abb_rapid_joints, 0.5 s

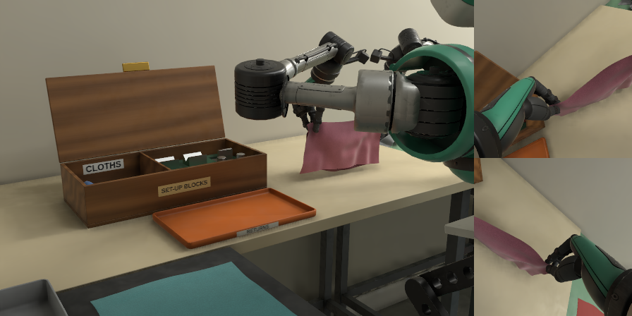R joints 86 46 -63 117 58 -95 61, 513 -123 143, -6 0 -100, 100 0 -6, 0, tips 15 37 124, 24 48 125, 6 48 125, -10 43 56, -22 42 51. L joints 103 45 -81 115 65 -87 70, 512 93 143, -6 0 -100, -100 0 6, 0, tips 15 -39 126, 24 -51 126, 7 -53 126, -10 -43 56, -22 -42 51. Torso joints 203. Base. Camera -514 946 434, 82 -50 -27, -52 -85 -1
T_ROB_R: MoveAbsJ [85.7,46.3,-62.6,117.0,57.6,-94.7,61.2], vmax, fine, tool0;
T_ROB_R: g_MoveTo 0.0;
T_ROB_R: Set_thumb [15.4,37.5,124.3];
T_ROB_R: Set_index [24.2,48.3,125.1];
T_ROB_R: Set_middle [5.7,48.5,124.6];
T_ROB_R: Set_ring [-10.0,42.9,55.8];
T_ROB_R: Set_little [-21.9,42.1,50.7];
T_ROB_L: MoveAbsJ [102.8,44.7,-81.5,115.4,64.9,-87.0,69.7], vmax, fine, tool0;
T_ROB_L: g_MoveTo 0.0;
T_ROB_L: Set_thumb [15.0,-38.8,125.8];
T_ROB_L: Set_index [23.7,-51.4,126.0];
T_ROB_L: Set_middle [7.3,-52.7,126.3];
T_ROB_L: Set_ring [-10.3,-43.2,56.0];
T_ROB_L: Set_little [-22.0,-42.1,51.1];
Set_torso [202.5];
Set_base [0.0,0.0,0.0];

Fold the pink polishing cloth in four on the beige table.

T_ROB_R: MoveAbsJ [84.3,42.5,-64.4,107.3,56.8,-91.4,56.5], vmax, fine, tool0;
T_ROB_R: Set_thumb [19.6,71.8,107.0];
T_ROB_R: Set_index [17.6,31.1,116.2];
T_ROB_R: Set_middle [4.2,34.3,115.3];
T_ROB_R: Set_ring [-10.1,43.2,55.7];
T_ROB_R: Set_little [-21.3,41.3,51.4];
T_ROB_L: MoveAbsJ [101.1,41.4,-84.1,105.9,65.5,-83.0,64.8], vmax, fine, tool0;
T_ROB_L: g_MoveTo 0.3;
T_ROB_L: Set_thumb [18.6,-75.8,108.1];
T_ROB_L: Set_index [19.2,-33.3,118.1];
T_ROB_L: Set_middle [4.5,-36.3,116.8];
T_ROB_L: Set_ring [-10.5,-43.1,55.6];
T_ROB_L: Set_little [-21.5,-41.5,51.4];
